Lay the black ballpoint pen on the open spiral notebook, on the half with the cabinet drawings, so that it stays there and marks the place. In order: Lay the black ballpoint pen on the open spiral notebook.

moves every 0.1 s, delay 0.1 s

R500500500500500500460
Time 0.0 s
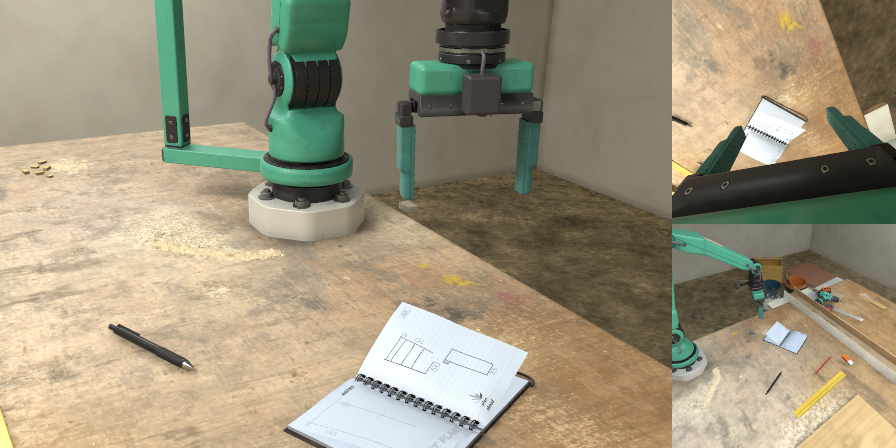C521 R533561431502600496599499513110

R495501497499503499460
R486502492498509499460
R475504485492518496500
R465506478485526492500
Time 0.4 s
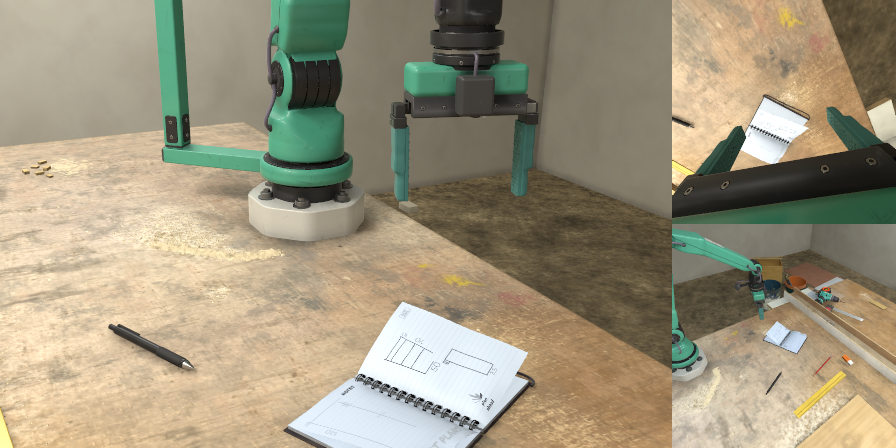C521 R529562429503600494600498506110

R457506474477532487500
R453506472472536484500
R449504473469538482460
R447504475470540481460
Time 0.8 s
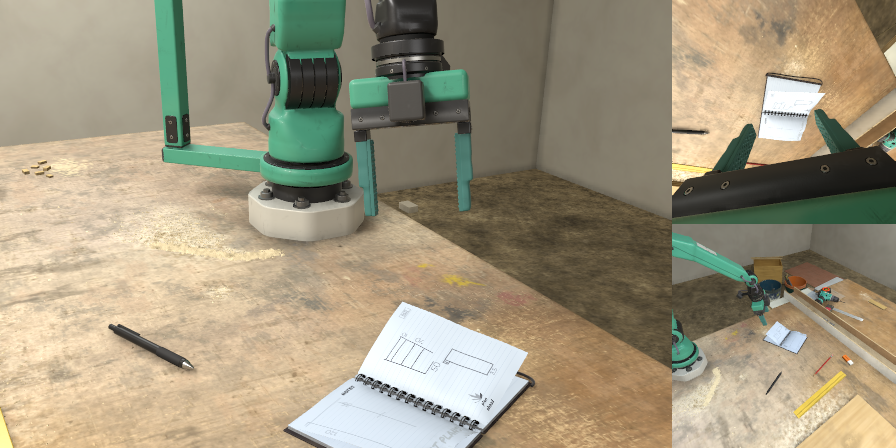C521 R518563422509595469596483477071

R442504479475543480460
R438506483482545480500
R434509487490547479500
R432512491495549478500
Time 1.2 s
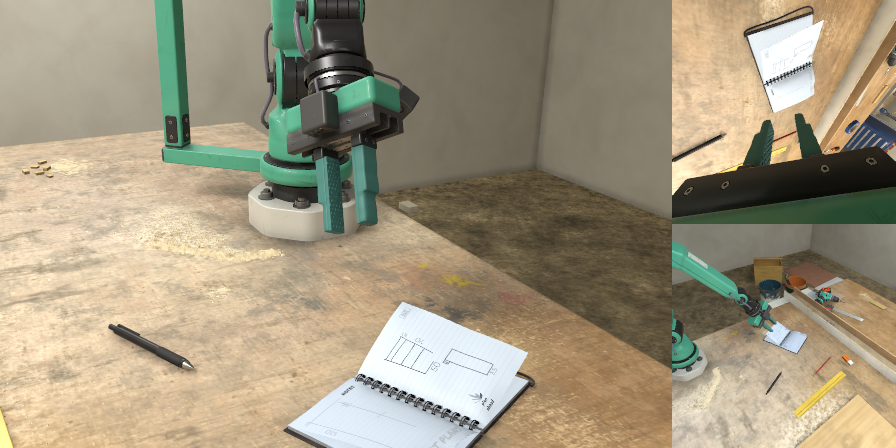C521 R501565416506581442571455445030

R431515495498549477500
R431518499499550476500
R432522503504549477500
R435526508511547478500
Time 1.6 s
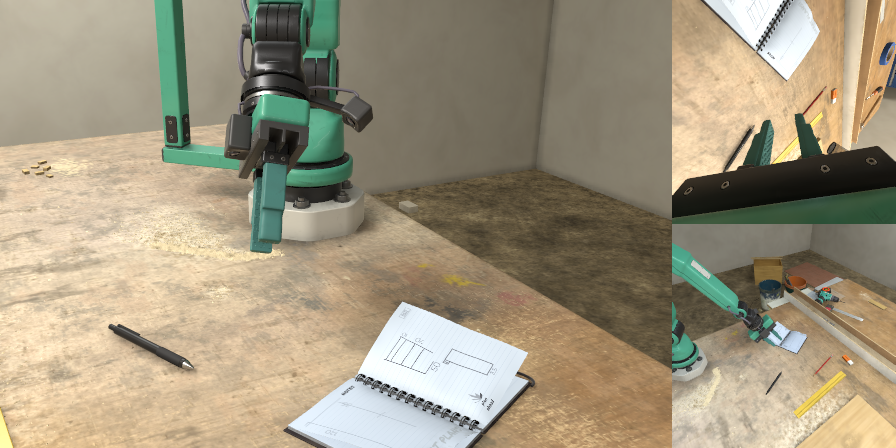C521 R478571415493580440514441420030

R441530511520544479500
R447534515528541480500
R455540516532538482500
R462546517533535483500
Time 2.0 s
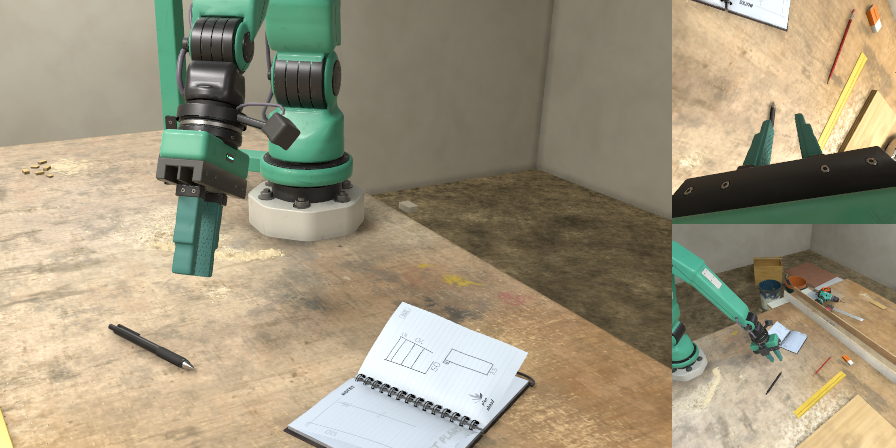C521 R461581418491594466463465414030

R472546514527529487500
R481541509519521491500
R490530505511513495500
hold
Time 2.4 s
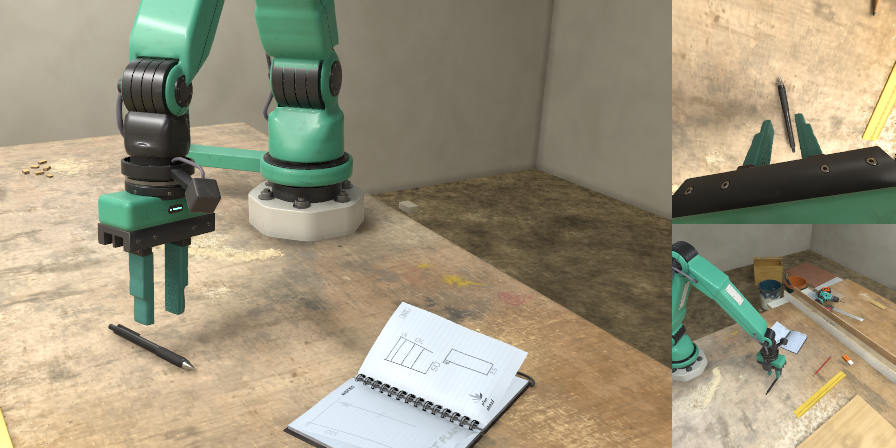C521 R454594422497600492438492422030

R499508501
hold
R500501500
hold
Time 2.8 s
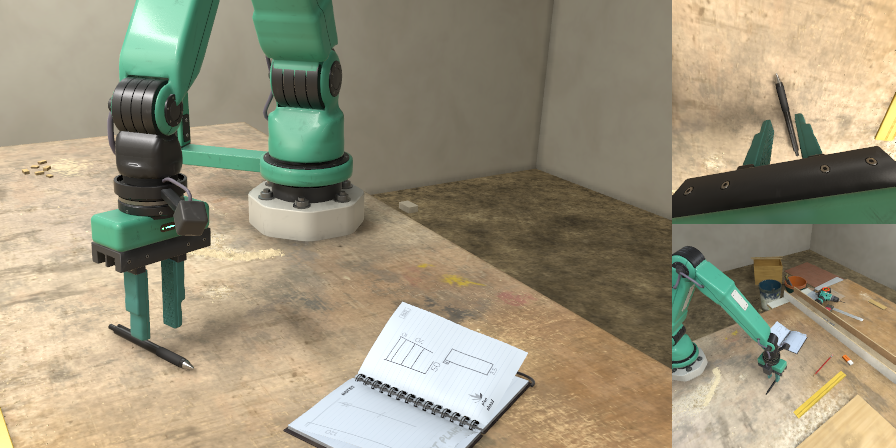C521 R454596422498600494436494423030

hold
R499501500
R498503499499499500500
R497505499
R496506499
R497507499500499500500
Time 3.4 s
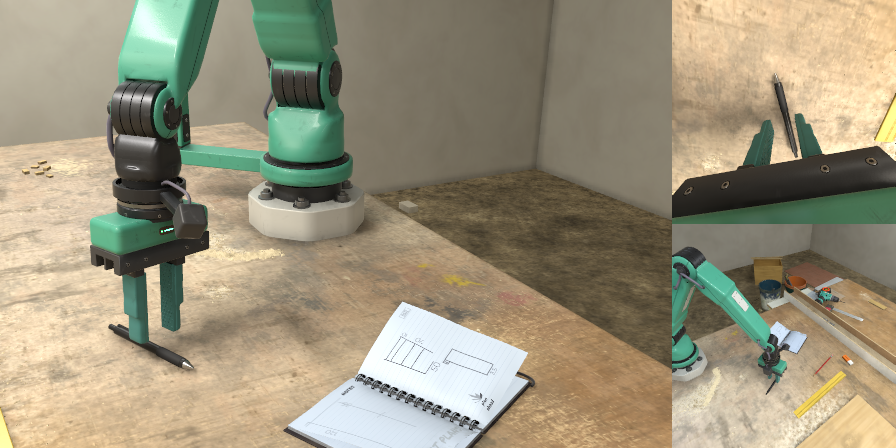C521 R453597422497600493437493423030

R498507499
R499508499
R499508500
R500508500
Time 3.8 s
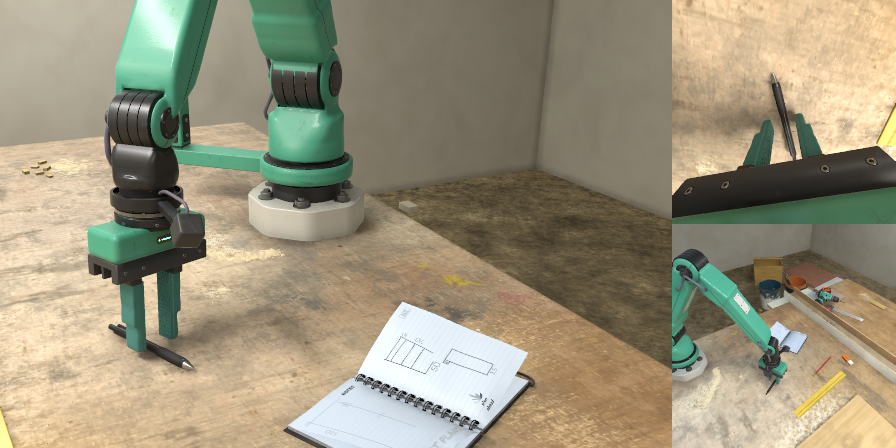C521 R453599422498600493438493422030

R500507500
R500507500
R500507500
R500500500
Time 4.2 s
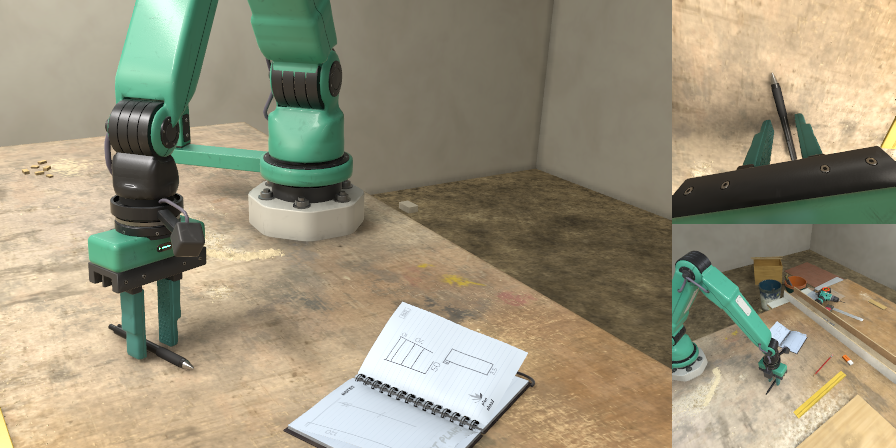C521 R453601422498600494438493422030

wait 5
R500500500500500500470
hold
hold
hold
